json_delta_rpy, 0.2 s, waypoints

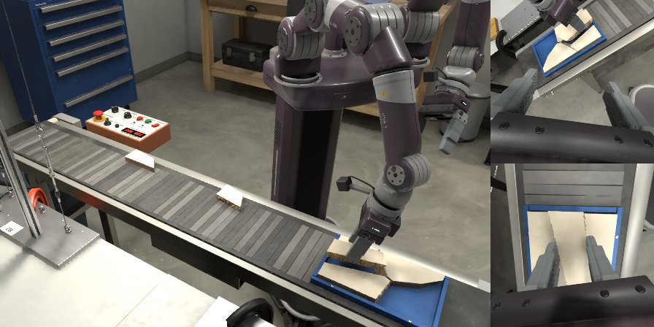R 478 -263 68, -19 -19 -96, -73 68 0, 40. L 400 -37 229, 34 -60 -72, -90 0 -43, 94. Base. Camera 959 -736 703, -76 33 -55, 40 92 1

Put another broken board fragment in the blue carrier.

{"right": {"position": {"x": 0.8, "y": -0.5, "z": -6.0}, "rotation": {"roll": 0.3, "pitch": -0.6, "yaw": 0.0}, "grip": 0.32}, "left": {"position": {"x": 0.1, "y": -0.1, "z": -0.1}}}
